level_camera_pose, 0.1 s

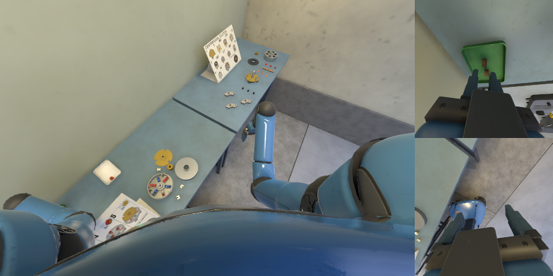R 246 715 425, 0 100 0, 99 0 17, 94. L -773 834 42, -28 95 -16, 48 0 -88, 27. Base. Camera 895, 0 86 51, 100 0 0
R561679356500600500599500517094 L307708261472595484548500412027 B500500500

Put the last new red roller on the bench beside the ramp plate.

R562679356 L316707273482598494530499405027
